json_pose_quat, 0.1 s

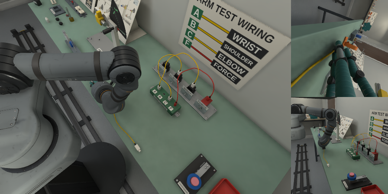R 338 282 24, 6 89 -44, -85 28 45, 19. Base. Camera 231 -270 706, 33 36 -87, 75 -67 1
{"arm": {"position": [0.338, 0.282, 0.024], "rotation": [0.280, -0.400, 0.749, 0.448], "gripper": 0.019}, "base": [0.000, 0.000, 0.000]}

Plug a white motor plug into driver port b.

{"arm": {"position": [0.338, 0.282, 0.042], "gripper": 0.010}}
